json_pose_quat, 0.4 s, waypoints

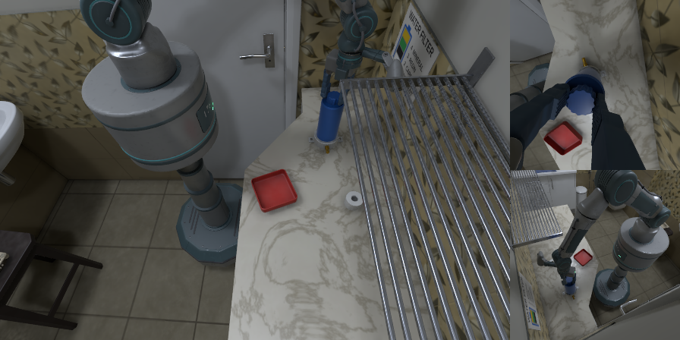R 586 72 215, 0 0 -100, 86 -51 0, 42. Camera 436 -597 798, -14 55 -83, 99 10 -10
{"arm": {"position": [0.586, 0.072, 0.215], "rotation": [0.000, -0.868, -0.496, -0.002], "gripper": 0.042}}

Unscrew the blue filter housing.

{"arm": {"position": [0.588, 0.090, 0.216], "rotation": [0.000, -0.584, -0.812, 0.000], "gripper": 0.032}}
